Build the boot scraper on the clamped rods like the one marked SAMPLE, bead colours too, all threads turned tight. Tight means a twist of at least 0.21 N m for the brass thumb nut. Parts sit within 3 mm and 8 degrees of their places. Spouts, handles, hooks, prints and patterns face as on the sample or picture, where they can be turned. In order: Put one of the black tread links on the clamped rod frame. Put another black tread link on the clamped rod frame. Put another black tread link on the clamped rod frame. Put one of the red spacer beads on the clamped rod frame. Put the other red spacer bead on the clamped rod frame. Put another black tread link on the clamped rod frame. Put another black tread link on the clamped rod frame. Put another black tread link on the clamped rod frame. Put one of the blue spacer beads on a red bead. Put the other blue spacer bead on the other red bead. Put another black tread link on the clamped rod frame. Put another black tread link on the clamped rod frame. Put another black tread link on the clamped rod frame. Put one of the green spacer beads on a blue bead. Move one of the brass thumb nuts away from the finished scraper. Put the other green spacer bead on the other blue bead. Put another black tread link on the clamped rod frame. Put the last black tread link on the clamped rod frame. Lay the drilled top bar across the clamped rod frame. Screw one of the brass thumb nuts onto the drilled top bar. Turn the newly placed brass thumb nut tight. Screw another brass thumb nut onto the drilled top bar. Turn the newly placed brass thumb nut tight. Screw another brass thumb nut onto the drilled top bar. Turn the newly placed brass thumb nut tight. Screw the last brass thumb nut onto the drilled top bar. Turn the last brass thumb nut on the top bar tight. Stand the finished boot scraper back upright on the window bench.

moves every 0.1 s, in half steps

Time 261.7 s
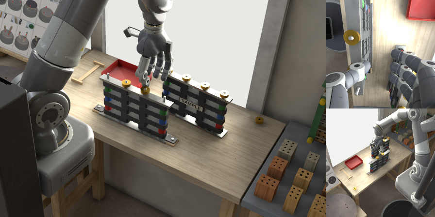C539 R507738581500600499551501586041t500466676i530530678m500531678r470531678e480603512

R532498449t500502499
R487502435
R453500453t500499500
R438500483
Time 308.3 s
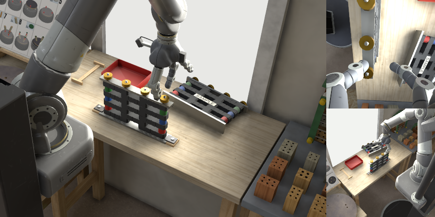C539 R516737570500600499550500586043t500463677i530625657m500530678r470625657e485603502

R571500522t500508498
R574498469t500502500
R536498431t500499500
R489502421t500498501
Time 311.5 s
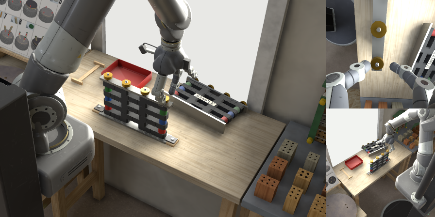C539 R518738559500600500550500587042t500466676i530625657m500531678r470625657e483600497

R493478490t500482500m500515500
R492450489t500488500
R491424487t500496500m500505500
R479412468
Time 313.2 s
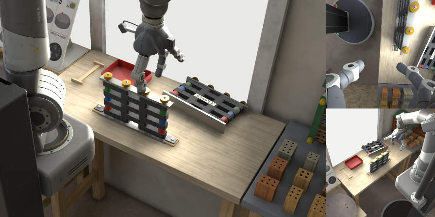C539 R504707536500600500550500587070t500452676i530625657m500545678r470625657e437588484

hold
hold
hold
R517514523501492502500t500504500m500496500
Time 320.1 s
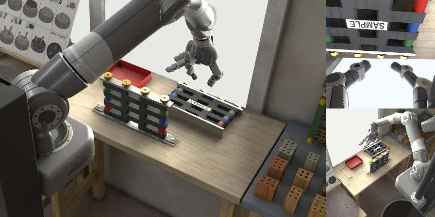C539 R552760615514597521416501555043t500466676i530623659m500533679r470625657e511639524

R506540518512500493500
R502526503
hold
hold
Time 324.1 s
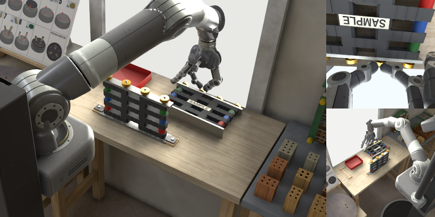C539 R553769616503600504414500551000t500485672i530603673m500505670r470595676e513656534

Rt500509497m500490497r500499500
Rt500491504i500518487m500517508r500522487
hold
Rr500519488
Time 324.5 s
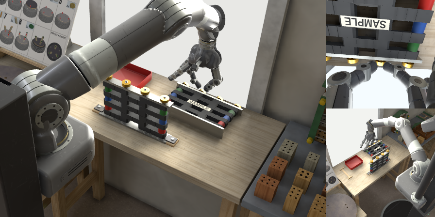C539 R553769616502600504414500551015t500480675i530617663m500518677r470613666e513655534

Ri500505496r500514490
Rt500497501i500505495m500503501r500510492
R504502505500500503500t500490500i500505496m500510500
R505504511499498506500t500491500
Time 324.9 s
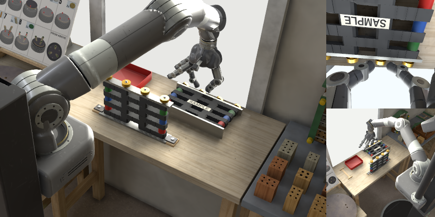C539 R553770617501600504414499551029t500473676i530621661m500525678r470624657e513656534

R505510511499498506500
R502512506i500504496
R500514500
R500514500
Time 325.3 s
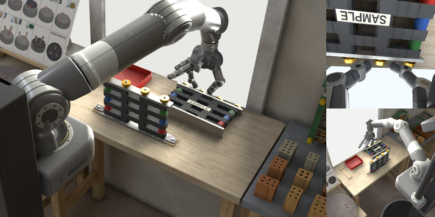C539 R553772618499600503414497550038t500468676i530622660m500530678r470625657e513661536

R500518500i500504496
R500522500i500503497
R500520497
R499514496
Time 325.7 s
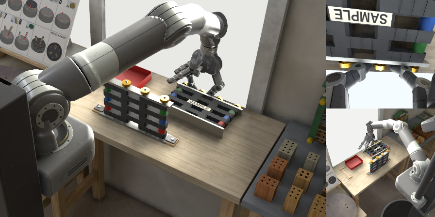C539 R553777618499600503414497550039t500468676i530621660m500530678r470625657e514663536

R499508496
Ri500503497
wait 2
R499504498t500504500i500505496m500495500
R499506498
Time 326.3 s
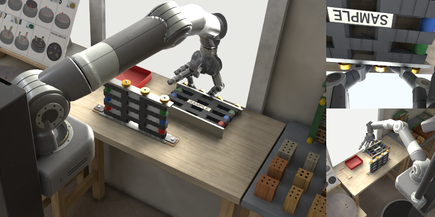C539 R553777617499600504414497551038t500469675i530620661m500530678r470625657e514664536

hold
Rt500504500m500495500
Rt500504500m500495500
R496508498t500504500m500495500
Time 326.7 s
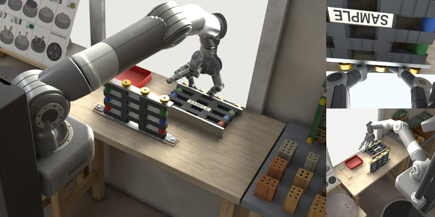C539 R553777617500600503414498551031t500472676i530625657m500526678r470625657e514664536

Rt500504501m500494500
Rt500504500m500494499
Rt500505500m500493499
Rt500506499m500498499
Rt500509497i500498502m500486495r500497502
Rt500517494i500495505m500473489r500493506
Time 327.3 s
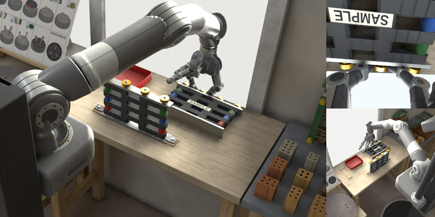C539 R553777617500600503414498551026t500474676i530624657m500524678r470624658e513663536

Rt500524490i500492506m500462482r500493506
Ri500492507r500492506
Ri500492506r500492506
Ri500492506r500492506
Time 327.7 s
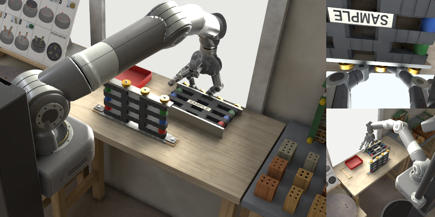C539 R553777617500600503414498551023t500476675i530615665m500522678r470614665e513663537

Ri500492505r500492505
Ri500492505r500492505
Ri500492505r500492505
Ri500492505r500492505
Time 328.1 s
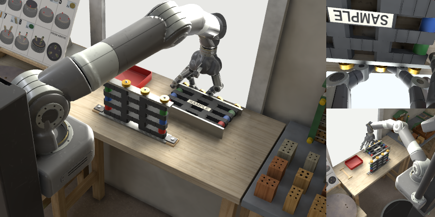C539 R553777617500600503414498551023t500476675i530605671m500522678r470605671e513663537

R497506500i500494503r500492504
R496504498
R496502498
R496500498i500495502r500497501
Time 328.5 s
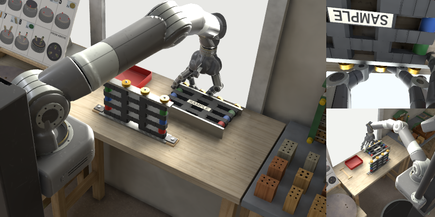C539 R553777617500600503414498551023t500475675i530602673m500522678r470596675e513663537

R496498498
R498496497i500494503m500465483
R498492497i500493503
R498490497
R498488497
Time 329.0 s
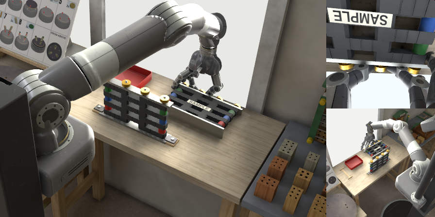C539 R553777617500600503414498551023t500475675i530600673m500522678r470595676e513663536

R498484497
R499482496
R499482496
R499482496
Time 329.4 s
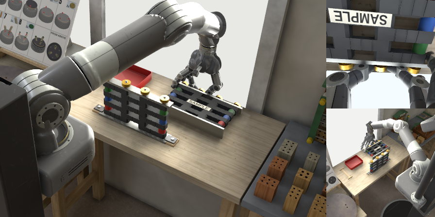C539 R553776617500600503414498550023t500475675i530600674m500522678r470595676e513662536

hold
hold
hold
R499484496504500499500
R500478493508500497500
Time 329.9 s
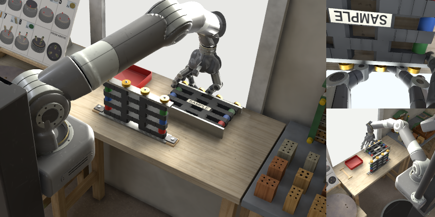C539 R553775617500600504414498550023t500475675i530600674m500522678r470595676e514660535

R499472491509500496500
R499468491511500495500
R497466490515500494500
R495464486517500493500
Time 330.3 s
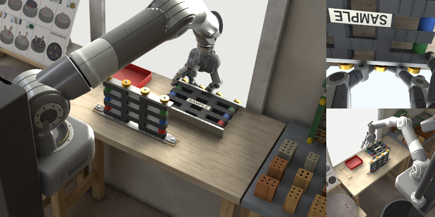C539 R552771616505599513413498550023t500475675i530600674m500522678r470595676e515652529

R494460485517500493500
R493462483519500491500
R493462483519500491500
R491464481517500490500
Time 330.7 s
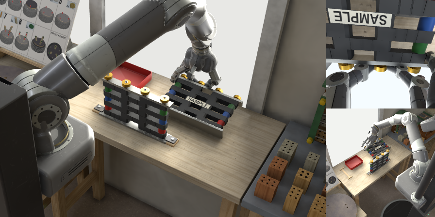C539 R551765614513596526413498550023t500475675i530599674m500522678r470595676e513640521

R490466480517500490500
R491466477517500493500
R491470477517500493500
R491472477514500492500
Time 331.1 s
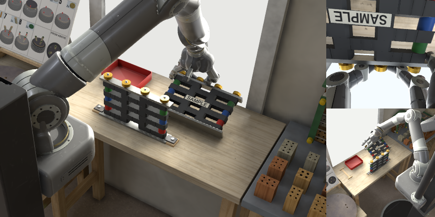C539 R549759612520590539413498549023t500475675i530599674m500522678r470595676e509630517

R490476480511500495500
R491482481508500497500
R495488486504502499500
R497494490
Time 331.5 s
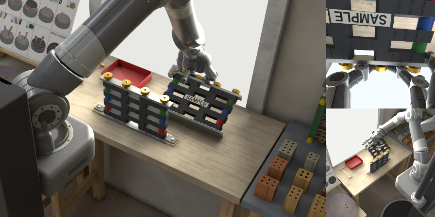C539 R548756610523586544413498549023t500476675i530599674m500522678r470595676e503624517

hold
hold
R497492485503500500500
R493486480506500498500
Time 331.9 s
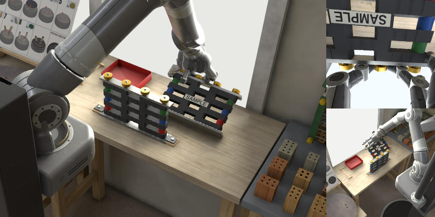C539 R548755610524586545413498549023t500476675i530599674m500522678r470595676e503623517

R491484477506502498500
R489482475506502498500
R488480474504502499500
R489478471504502499500
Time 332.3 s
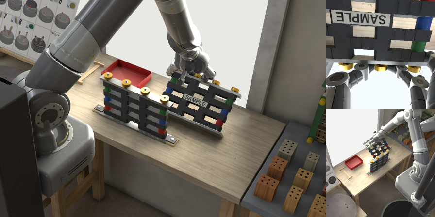C539 R546751607526583550413498549023t500476675i530599674m500522678r470595676e495617519

R486480468
R485480469500502500500
R485480469
R484482467
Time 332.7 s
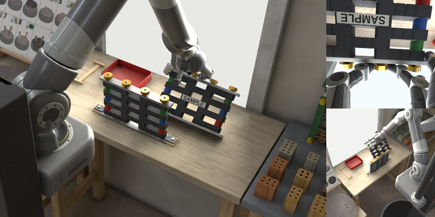C539 R543747602528581551413499549023t500476675i530598674m500522678r470595676e489611518

R485482466
R485484466
R486486468
R486488468
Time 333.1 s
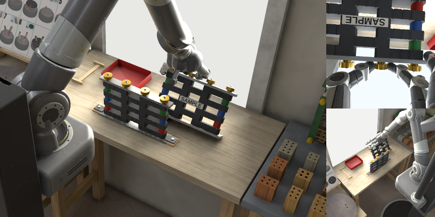C539 R539743597528581551413500549023t500476675i530597675m500522678r470595676e484607514

R488492469
R487494472
R490496475
R492498479
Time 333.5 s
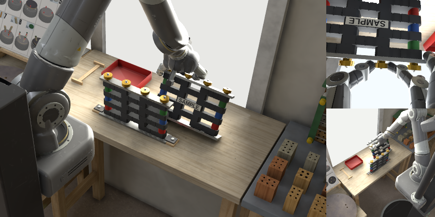C539 R536741592528581551412500548022t500476675i530597675m500522678r470595676e481604512

hold
hold
R501504492
hold
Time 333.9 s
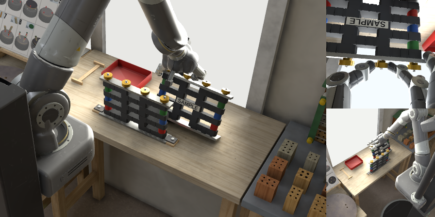C539 R536740591528581551413499549022t500477675i530597675m500522678r470595676e481604511

hold
R499502486
R496498481
R491498477
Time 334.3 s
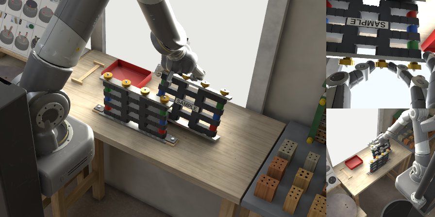C539 R534740590528581551413499549022t500477675i530596675m500523678r470595676e480603510

R491498477
R489498475
R487500475500500503500
R486500473
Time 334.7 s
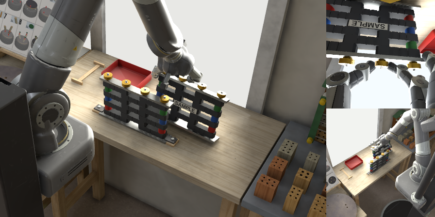C539 R532739585528581552412499548022t500478675i530595676m500523678r470595676e477601508

R487502475t500520492m500463482
R488502477
R487504479
R490506480
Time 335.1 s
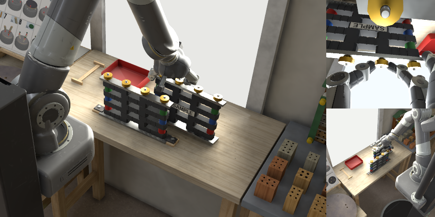C539 R529738581528581552412499548021t500478675i530595676m500522678r470595676e474599506

R491506481
R494506485
R497508490
R500508493
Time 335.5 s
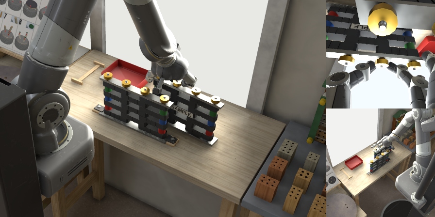C539 R527738579528581552412499548021t500478674i530595676m500523678r470595676e473598505

R498508494
hold
hold
hold
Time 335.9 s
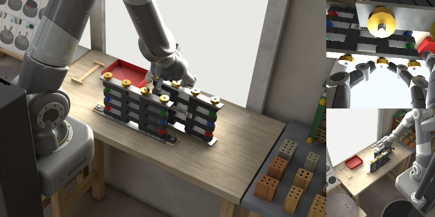C539 R527738578528581551413499549021t500478674i530595676m500523678r470595676e472598505

R501506494
R499506491
R499506491
R500506493
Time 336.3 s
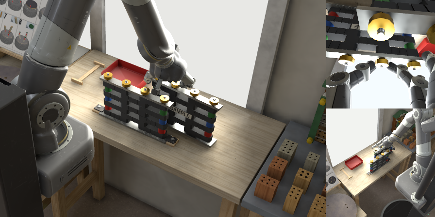C539 R526738577528581551413499548021t500478674i530595676m500523678r470595676e472597505

R501506494
hold
hold
hold
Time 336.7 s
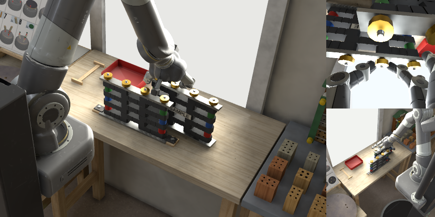C539 R526738577528581551413499548021t500478674i530595676m500523678r470595676e472597504

Rt500509497m500480493
R503504498t500501500m500499500
Rt500498500m500501500
Rt500497500m500502500
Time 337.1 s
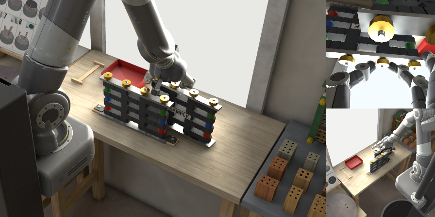C539 R526738576527581551413498549024t500478674i530595676m500525678r470595676e472597504

Rt500495500m500503500
Rt500490501i500509496m500507500r500509496
Rt500486502i500519490m500508500r500517491
Rt500489502i500520489m500508500r500517490
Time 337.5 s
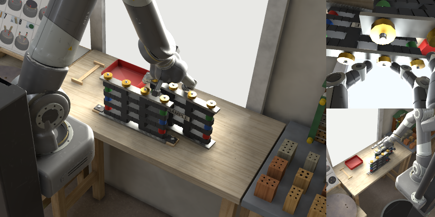C539 R526739576527582551413498549040t500468675i530607670m500532678r470606670e473597504

Rt500495501i500516490m500503500r500516489
Ri500513489m500499500r500514489
Ri500508493r500511492
Ri500506494r500507495
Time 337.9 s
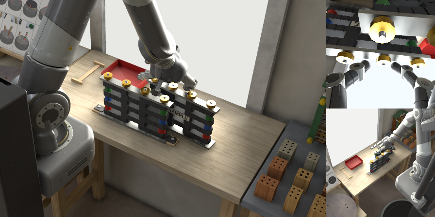C539 R526739576527582551413498549043t500465676i530622659m500532678r470623658e473598504

Ri500503497
R498498501
Ri500501499
R500498500r500500499
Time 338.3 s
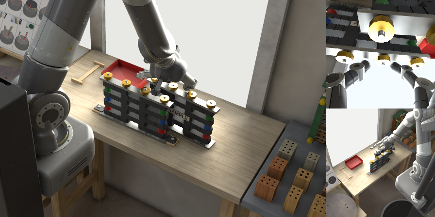C539 R526739577527582551413498549043t500465676i530624657m500532678r470624658e473597504

Ri500501500
Rr500501499
hold
hold
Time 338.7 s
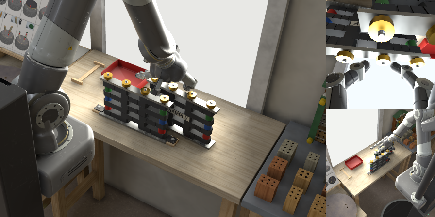C539 R526738577527582551413498549043t500465676i530625657m500532678r470625656e473597504

R500486500
R500474500
R499476498497500502500e497492472
R497486500
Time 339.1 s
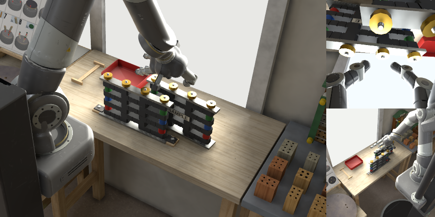C539 R526734577526583550413498549043t500465676i530625657m500532678r470625657e471596499

R503486500497500502500
R504486502e497496490
R506486501498500501500e475494513
R495488504497500502500e469494518
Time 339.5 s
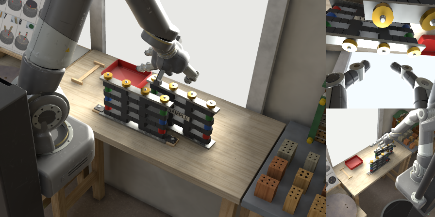C539 R526731577525584549413498549043t500465676i530625657m500532678r470625657e470595498

R498488501496500501500e472494513
R502486499497500502500
R500488497497500502500
R498486504494500505500
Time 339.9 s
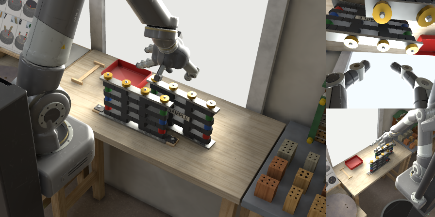C539 R526728577523586546413498548043t500465676i530625657m500532678r470625657e464594500

R498480504490500507500
R501478502488500507500
R502478499485500506500
R502478499483500507500
